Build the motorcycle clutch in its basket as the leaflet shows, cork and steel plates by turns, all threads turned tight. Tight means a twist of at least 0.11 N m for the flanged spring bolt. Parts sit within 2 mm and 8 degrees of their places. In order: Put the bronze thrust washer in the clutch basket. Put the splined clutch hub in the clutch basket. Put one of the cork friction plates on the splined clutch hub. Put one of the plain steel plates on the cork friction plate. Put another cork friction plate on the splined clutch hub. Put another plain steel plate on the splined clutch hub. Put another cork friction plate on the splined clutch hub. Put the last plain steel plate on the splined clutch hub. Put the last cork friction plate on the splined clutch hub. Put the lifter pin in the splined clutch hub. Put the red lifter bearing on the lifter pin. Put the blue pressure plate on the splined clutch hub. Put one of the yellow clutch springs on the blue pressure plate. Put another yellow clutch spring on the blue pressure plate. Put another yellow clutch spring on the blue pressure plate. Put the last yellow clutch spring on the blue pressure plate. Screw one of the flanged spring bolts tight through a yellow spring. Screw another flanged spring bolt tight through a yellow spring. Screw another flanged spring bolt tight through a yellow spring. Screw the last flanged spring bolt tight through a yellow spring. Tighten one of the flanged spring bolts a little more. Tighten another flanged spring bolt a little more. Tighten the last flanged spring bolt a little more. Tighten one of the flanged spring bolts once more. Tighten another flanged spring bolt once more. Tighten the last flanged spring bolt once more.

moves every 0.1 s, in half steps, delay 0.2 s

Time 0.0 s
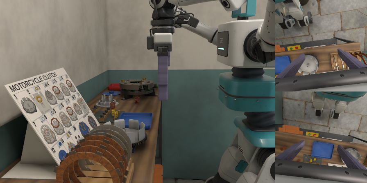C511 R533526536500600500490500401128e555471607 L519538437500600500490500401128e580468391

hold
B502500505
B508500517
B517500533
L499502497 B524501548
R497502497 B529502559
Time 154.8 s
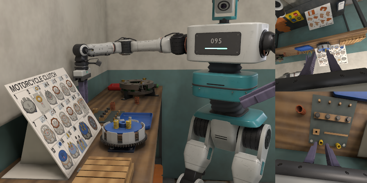C511 R433577567500600500487500401030e484508621 L582548447417550526470500405040e686556469

R502538501
R500532500
R500518500
R500506500
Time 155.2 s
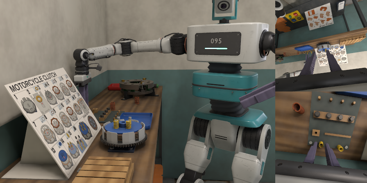C511 R433583567500600501487501401030e484509621 L582548447417550526470500405040e686556469

hold
R500500500499500502470
hold
hold
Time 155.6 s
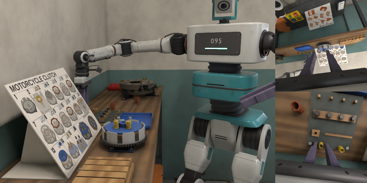C511 R433585567500600500487500401030e484510621 L582548447417550526470500405040e686556469

hold
hold
hold
hold
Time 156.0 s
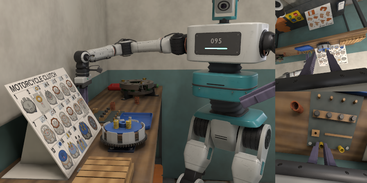C511 R433585567500600500487500401017e485510622 L582548447417550526470500405040e686556469

hold
R502484496
R508466486
R528452459
R545446432e489488478
R557450415
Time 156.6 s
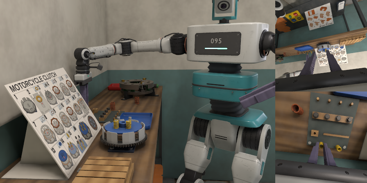C511 R435580565499600500487500401017e485509622 L582548447417550526470500405040e686556469

R563454405
R566460402
R566464402
R565466401
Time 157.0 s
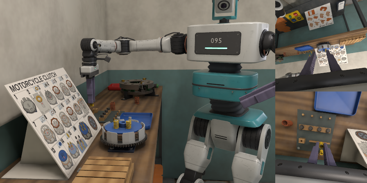C511 R447569545499600500487500401017e482507614 L582548447417550526470500405040e686556469

R565466399
R565468399e490486414
R567470400
R567470400
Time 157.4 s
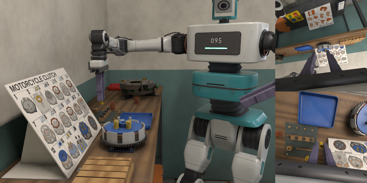C511 R462561523499600500487500401017e478507598 L582548447417550526470500405040e686556469

R565472399
R565476399
R567478400
R565486401
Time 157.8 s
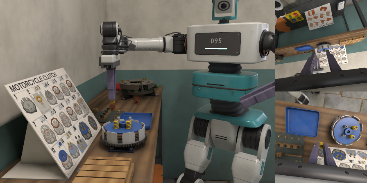C511 R477555500500600501487500401017e478504576 L582548447417550526470500405040e686556469

R560494408
R546514430
R529530456
R513536479
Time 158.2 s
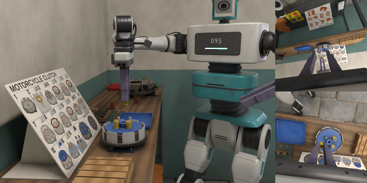C511 R491553479500600501487501401017e486501554 L582548447417550526470500405040e686556469

R502530494
R500516500
hold
R500500500
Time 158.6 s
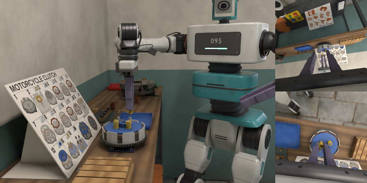C511 R493559475500600500487500401017e489504549 L582548447417550526470500405040e686556469

hold
R499502502
R499508502
R500514500499500502500
R500516500
R500514500
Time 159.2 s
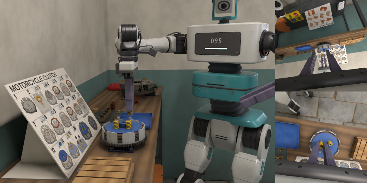C511 R493560476500600500487500401017e488505550 L582548447417550526470500405040e686556469

R500508500
hold
hold
R500512500
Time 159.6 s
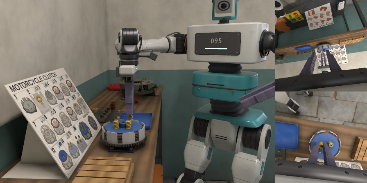C511 R493563476499600500487500401017e488506550 L582548447417550526470500405040e686556469

R500524500
R500528500
R500522500500500500510
R500514500
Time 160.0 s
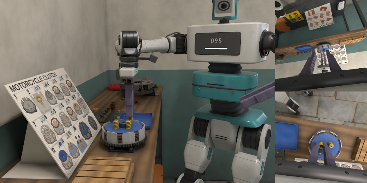C511 R493566475499600500487500401017e488507550 L582548447417550526470500405040e686556469

hold
hold
hold
hold
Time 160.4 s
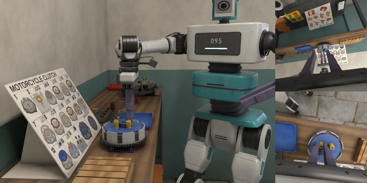C511 R493569475499600500487500401017e488509550 L582548447417550526470500405040e686556469

hold
hold
R500482500
R497464503500500500503
R482456523
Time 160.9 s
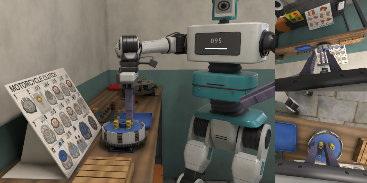C511 R493569476499600500487500401027e488509550 L582548447417550526470500405040e686556469

R463458548
R444472572
R430488590
R423500598
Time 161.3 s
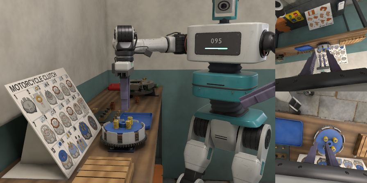C511 R488560483499600499487499401030e485505555 L582548447417550526470500405040e686556469

R423508598
R423512598
R423512598503500499500
R422512595
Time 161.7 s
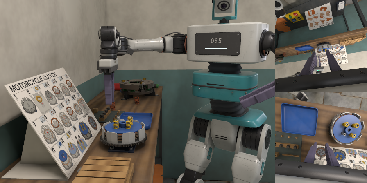C511 R471560504499600499487499401030e478505576 L582548447417550526470500405040e686556469

R420514595
R416514593
R415512591
R412512583500500500500
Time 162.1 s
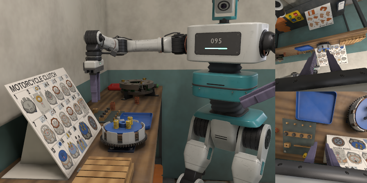C511 R455562523499600500487500401030e478507594 L582548447417550526470500405040e686556469

R411520574e503496523
R427540556
R451554536
R476550516
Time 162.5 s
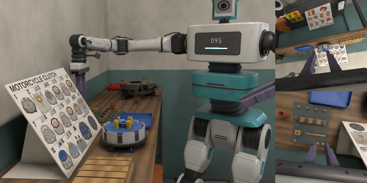C511 R434567544500600499487499401030e479507604 L582548447417550526470500405040e686556469

R494534504
R500516500
R500506500
hold
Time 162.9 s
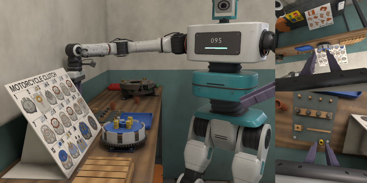C511 R429576547500600500487500401030e479509604 L582548447417550526470500405040e686556469

hold
R501516498
R503534499501500498500
R502540501
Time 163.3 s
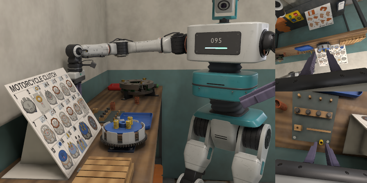C511 R429577547499600500487500401030e479509604 L582548447417550526470500405040e686556469

R500534500
R500518500
hold
hold
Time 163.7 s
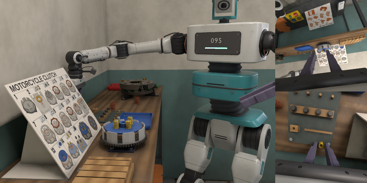C511 R429585547500600500488500401030e479512603 L582548447417550526470500405040e686556469

R500498500500500500470
hold
hold
hold
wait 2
